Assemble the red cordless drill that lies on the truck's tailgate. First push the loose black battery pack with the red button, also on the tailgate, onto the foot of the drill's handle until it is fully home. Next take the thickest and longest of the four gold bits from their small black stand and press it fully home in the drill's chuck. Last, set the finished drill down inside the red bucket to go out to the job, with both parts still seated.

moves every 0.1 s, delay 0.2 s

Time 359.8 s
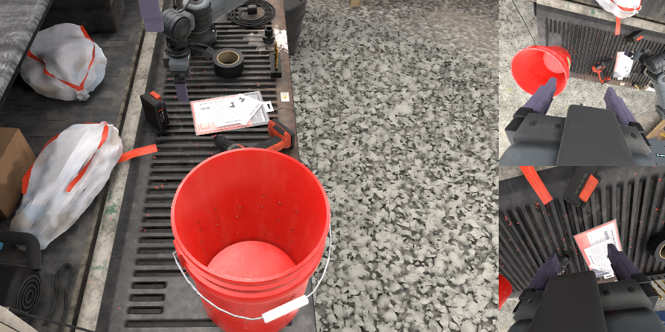C551 R448723504500600500499500600094e514665567 L460604419500600500499500600094e534525402

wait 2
R497498500500498502500
R493494500501495505500
R489491499501493509500
R487488498501490512500
R488486498502486514500
R490484497503483515500
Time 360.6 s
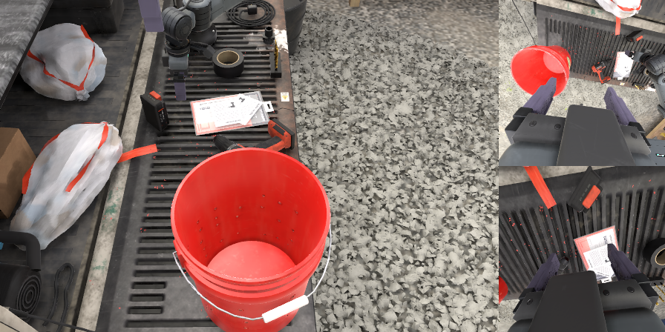C551 R446721504492600501493499600094e512666570 L460604419500600500499500600094e534525402

R495485497503480515500
R502488497503477515500
R511493500504475515500
R520498505505474513500e477488540
R529505512506472509500e478485541
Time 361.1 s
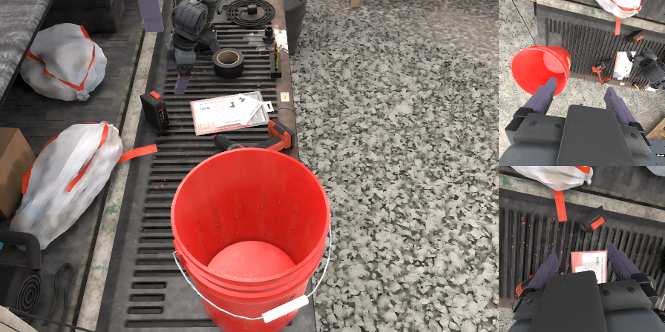C551 R442713503464593498461487591094e503664584 L460604419500600500499500600094e534525402

R537512520507471506500e481482542
R545518530508472502500e484480543
R552522541509474498500e487478543
R556524550509475495500e491476543
R559522558510477492500e494475542
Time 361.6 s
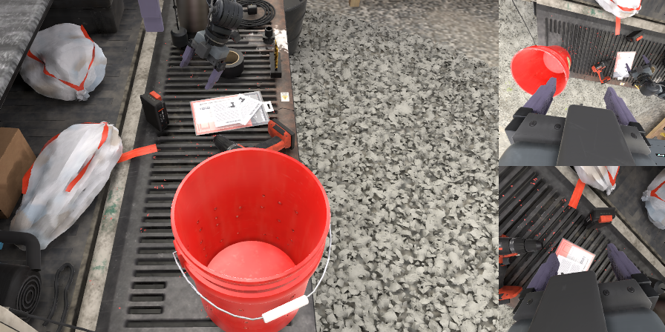C551 R460717511454588486424469557094e491655607 L461604419500600500499500600094e534525402

R560519564510480490500e498474539
R559514565510484488500e501475537
R558509564509487487500e504476533
R555503560508490487500e505477529
R549499554508492488500e506480524
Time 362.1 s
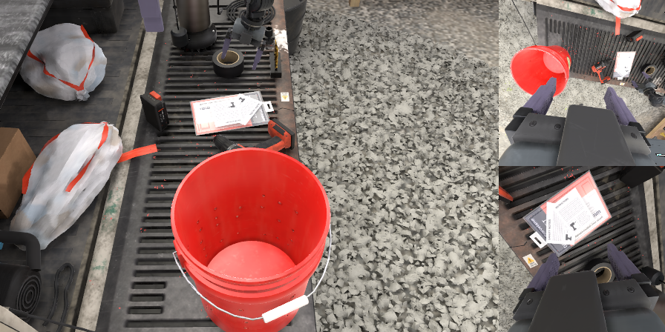C551 R492727544473595488405475516094e487640630 L460604419500600500499500600094e534525402

R543496545507494489500e506484519
R535495535505496490500e505486515
R526495526504498492500e503490511
R517496517502499495500e503493506
R509498508501499498500
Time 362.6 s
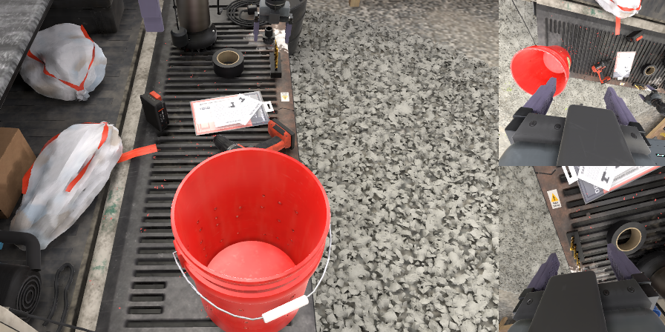C551 R517726571495600498400495500094e490629643 L461604419500600500499500600094e534525402

hold
hold
hold
hold
hold
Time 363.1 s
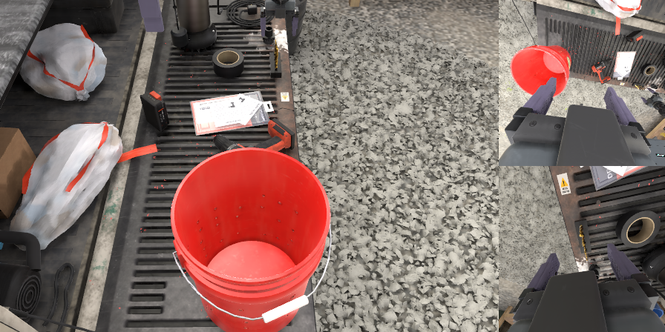C551 R522725576500600500400500499094e490627645 L460604419500600500499500600094e534525402

L500501499
L500504498501502501500
L499508497503503501500
L499511495504504501500
L499514494505505502500e506510491
L499518494506506503500e508513489
L499522495506507504500e507517486
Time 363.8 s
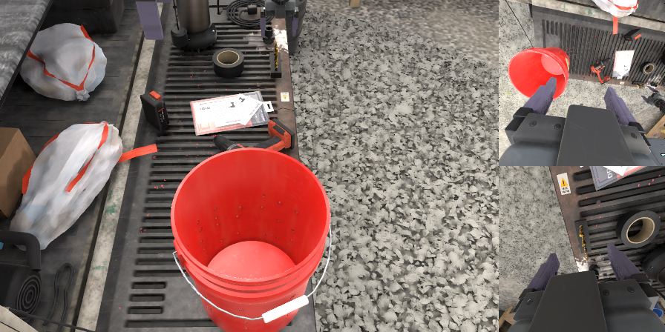C551 R522725576500600500400500499094e490627645 L460607417499600504503496600094e535528399

L498525496507509505500e507521484
L497529498508510505500e506524483
L497533501509511506500e506528482
L497536506510512507500
L496539511510513508500
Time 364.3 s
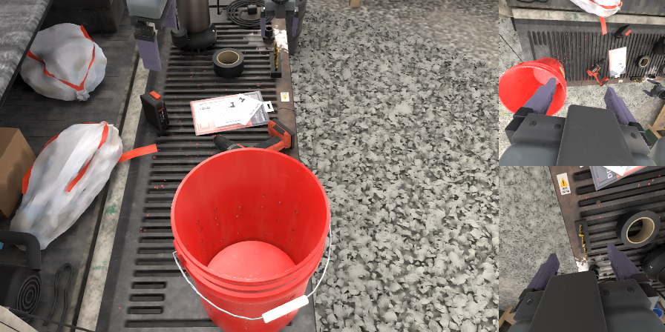C551 R522725576500600500400500499094e490627645 L459620415493598518519484597094e538538391

L496543511508516509500e501537483
L499549510505519510500e499540484
L502554511502522510500e495541486
L504556515500524510500e492542488
L506557520499526510500e490543490
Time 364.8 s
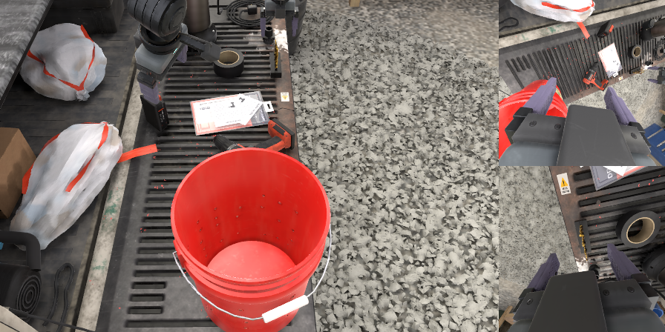C551 R522725576500600500400500499094e490627645 L458640419487593535545474585094e539557382

L508558526498528510500e486543493
L510557532497530511500e483543496
L513555537497532511500
L516552541497534511500
L519551543497536510500e476540505
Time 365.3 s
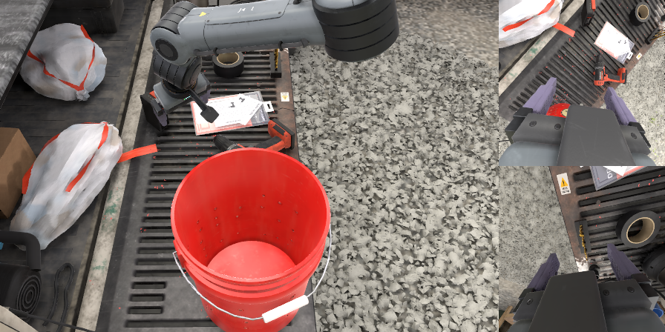C551 R522725576500600500400500499094e490627645 L461675432489590542587489548094e532582377

L521546544497537511500e472536509
L522541544496539511500e471534511
L527539542496540511500e470532514
L527535539496541511500e469528516
L528530534496541511500e469524518
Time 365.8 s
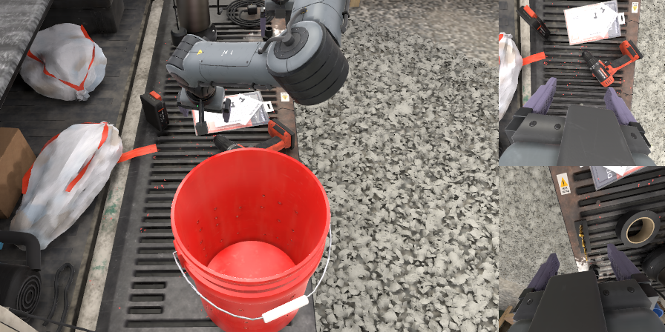C551 R522725576500600500400500499094e490627645 L472701456500591540597509480094e518603381

L528527530496541511500e469521520
L528524525495541510500e470519520
L526521519495541510500e471515521
L524518513495540510500e472511521
L521516508495538509500e474509520
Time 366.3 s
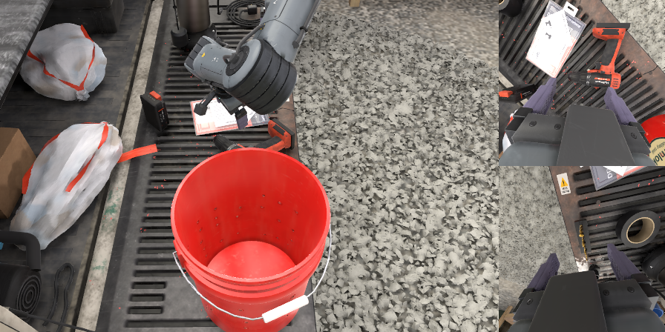C551 R522725576500600500400500499094e490627645 L487718474508595529551521416094e501616391

L519514504495536508500e476507520
L515512500495533507500e478505519
L512510498495531506500e480504518
L510508496495528506500e482502517
L507507494495525505500e484501516
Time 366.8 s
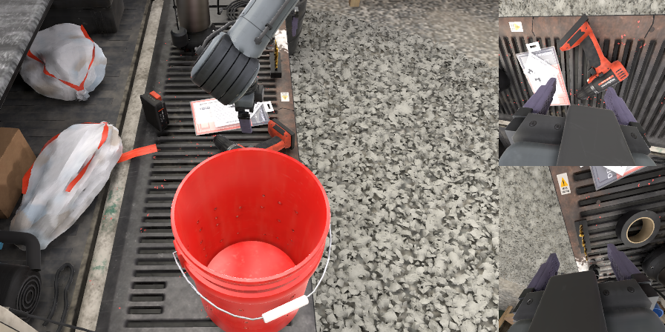C551 R522725576500600500400500499094e490627645 L498727478508599514480515403094e487621402

L505506493496522504500e486500514
L504504494496519504500e489500511
L503502495497515503500e492500510
L502502496498511502500e493499507
L500502497498507501500
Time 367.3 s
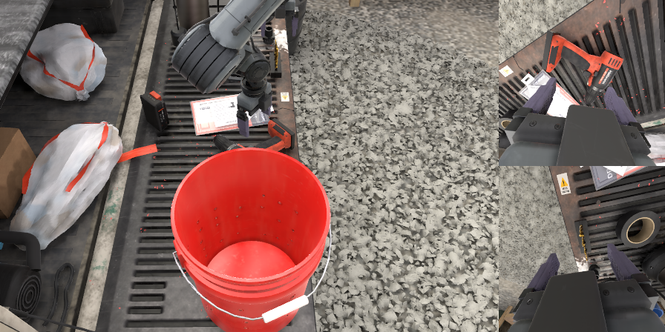C551 R522725576500600500400500499094e490627645 L502730475502600503437503422094e479621410

R500500500
L500500500
hold
hold
hold
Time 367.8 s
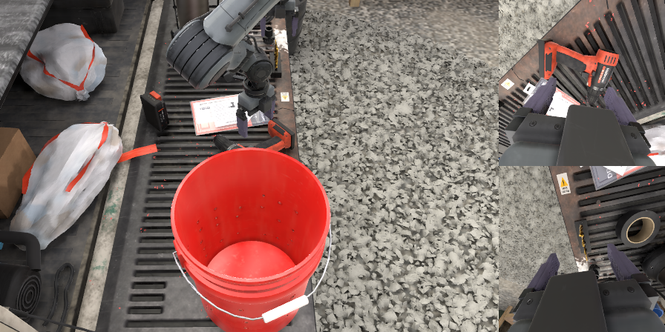C551 R522725576500600500400500499094e490627645 L502731474500600500429500430094e476621412

R499510494500500499497 L491505503500501500497e504504499
R498521487 L481510505e505507501
R497528486 L471516507500501500500e498507508
R498530490e502518487 L464520510500502500500
R499529496500500500497e509516493 L461522513500502500500
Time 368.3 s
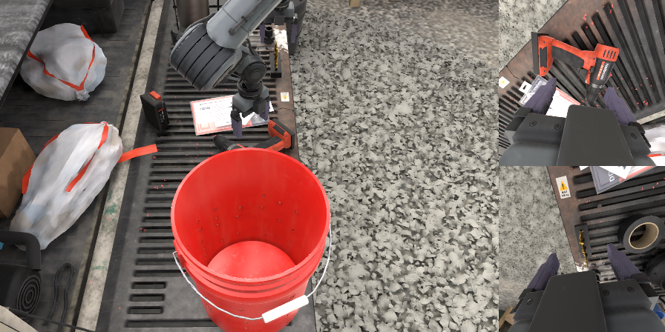C551 R521730573500600500400500499094e489630641 L498733475500600500428500430094e478623412

R500527499e508511495 L462523512500502501497
R500524500500500500497e503508493 L469527509501502501500
R500519500 L478531506501501500497
R500510499500500500497 L488533503500501500500
L495532502500501500497
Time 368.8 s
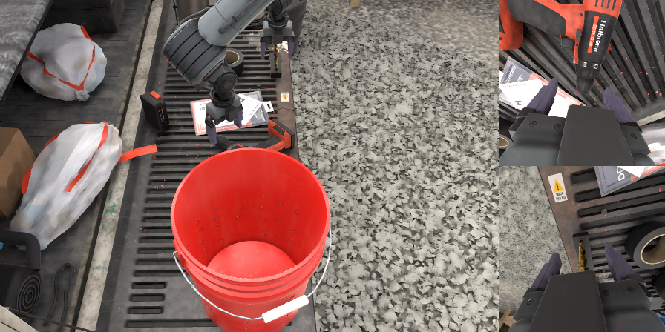C551 R521746571501600501400501499085e491638636 L478748481500600500425500433085e473627423

R501500501500500500497 L499526500
R501500500 L500518499500500501497
R500500499500500500497 L500509500
L500502500500500500497
R500500500500500500497
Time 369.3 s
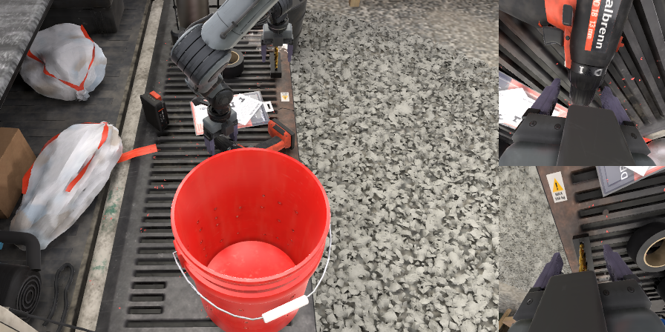C551 R521748570501600501400501499076e491639635 L476762481500600500425500434079e474635430

L500499500500500500497
R500500501500500500497
L500500500500500500497
R500500500500500500497
L500500500500500500497
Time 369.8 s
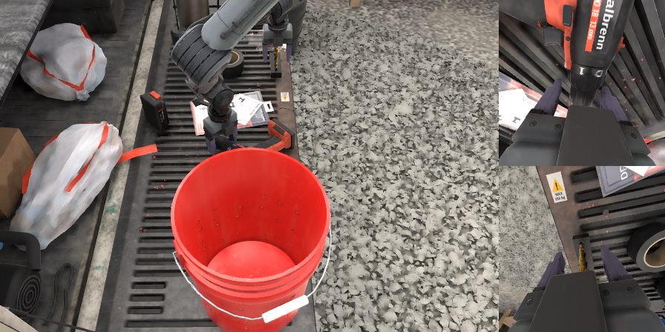C551 R521748571501600501400501499070e491639635 L476762481500600500425500434070e475635431

R500500500500500500497
L500500500500500500497
R500500500500500500497
L500500500500500500497
R500500500500500500497
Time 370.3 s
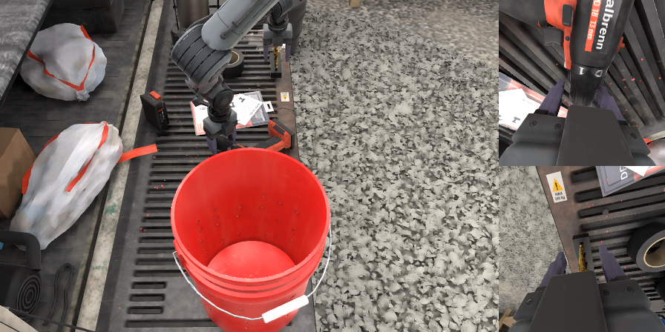C551 R521748571501600501400501499061e491639635 L476762481500600500425500434064e475635431

L500500500500500500497
R500500500500500500497
L500500500500500500497
R500500500500500500497
L500500500500500500497
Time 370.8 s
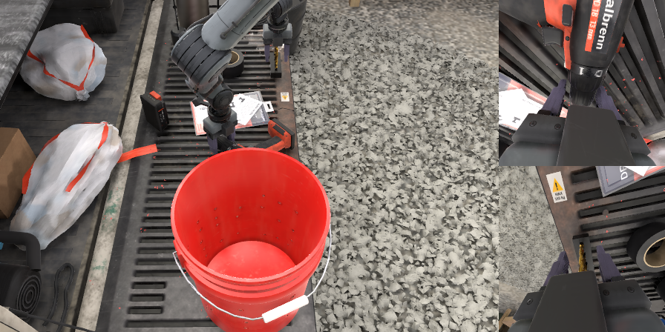C551 R521748571501600501400501499055e491639635 L476762481500600500425500434055e475635431

R500500500500500500497
L500500500500500500497
R500500500500500500497
L500500500500500500497
R500500500500500500497
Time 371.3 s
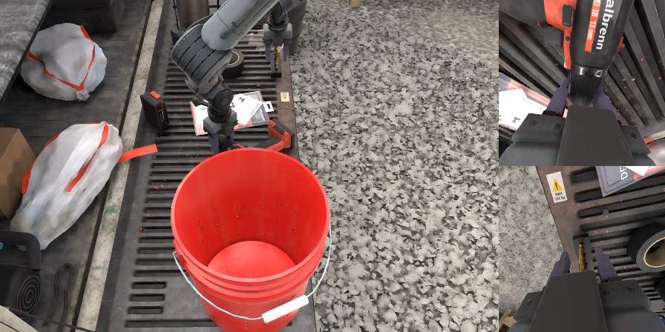C551 R521748571501600501400501499046e491639635 L476762481500600500425500434049e475635431

L500500500500500500497
R500500500500500500497
L500500501500500500497
R500500500500500500497
hold
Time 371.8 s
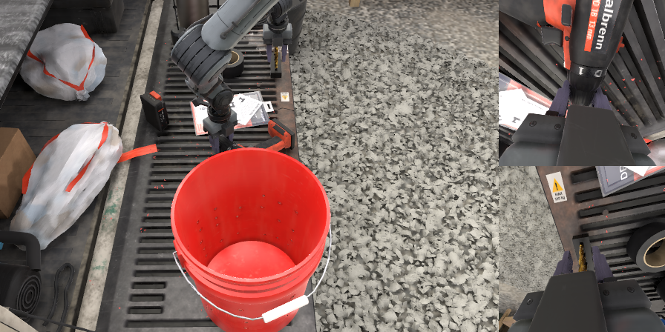C551 R521748570501600501400501499040e491639635 L475762481500600500425500434042e475635431

R500500500500500500497
L500500501500500500497
R500500500500500500497
hold
R500500501500500500497
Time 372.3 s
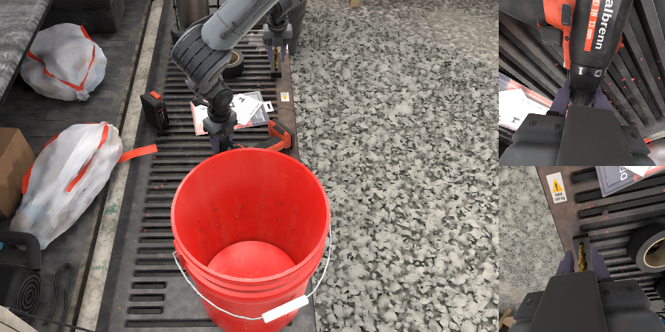C551 R521748570501600501400501499031e491639635 L475762481500600500425500434042e475636431

hold
R500499500500500500497
hold
R500500501500500500497
hold
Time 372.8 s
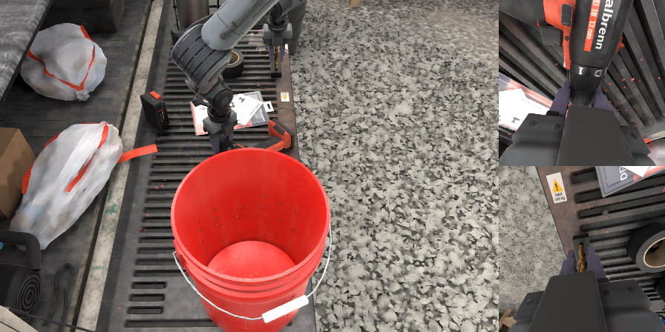C551 R521748570501600500400501499025e491639635 L475762481500600500425500434042e475636431

R500500501500500500497
hold
R500500500500500500497
hold
R500500500500500500497
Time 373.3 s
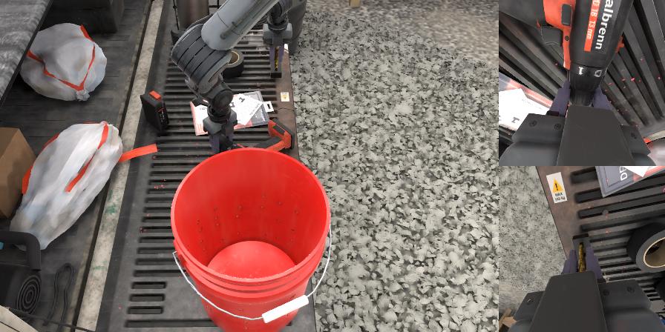C551 R521748570501600500400501499016e491639635 L475762481500600500425500434042e475636431

hold
R500500501500500500497
hold
R500500501500500500497
hold
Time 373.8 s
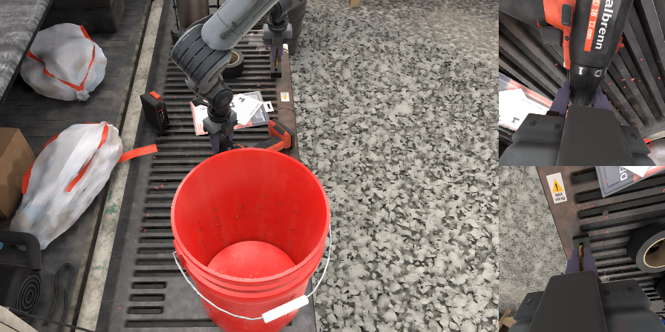C551 R521748570501600500400501499010e491639635 L475762481500600500425500434042e475636431

hold
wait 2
R500493500 L501493500
R500487500 L500486500
R500484500 L499481500
R500484500 L497478499500501500497
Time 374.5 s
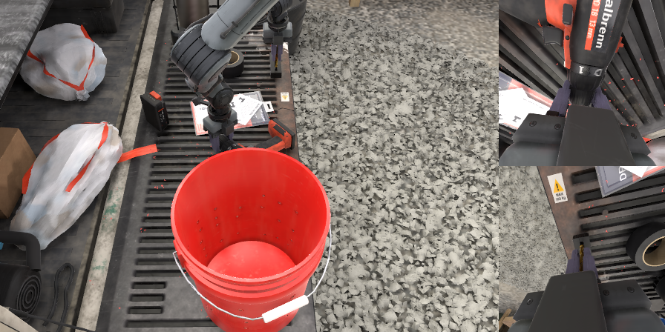C551 R521747570501600500400501499009e491638635 L476761481500600500425500434042e474635430

R499484500 L494474500500502500500
R498484500e498495504 L491472501500502500500
R498481500e498494504 L490471502500503500500
R498477499e500495504 L490470501500504500500
R494478495e498499499 L492471500500504500500
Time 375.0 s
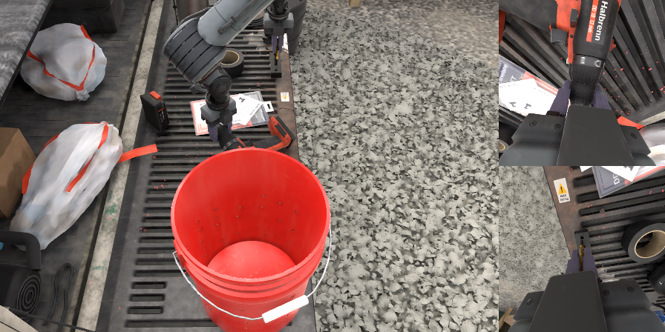C551 R521738570501600500400501499009e492636639 L475750481500600500424500435042e472629425

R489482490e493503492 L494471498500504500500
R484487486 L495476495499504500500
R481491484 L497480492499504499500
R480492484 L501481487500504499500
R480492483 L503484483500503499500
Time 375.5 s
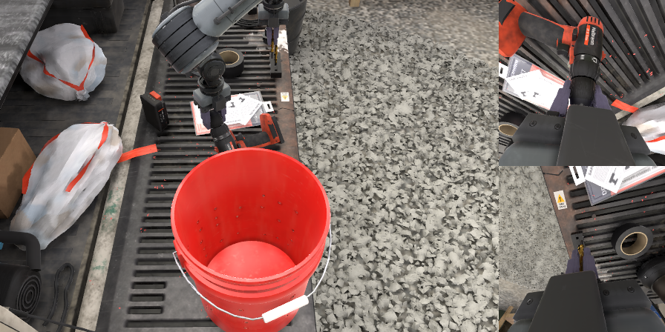C551 R515727566501600500400501499009e489635637 L471734480499600500418499442042e469619421

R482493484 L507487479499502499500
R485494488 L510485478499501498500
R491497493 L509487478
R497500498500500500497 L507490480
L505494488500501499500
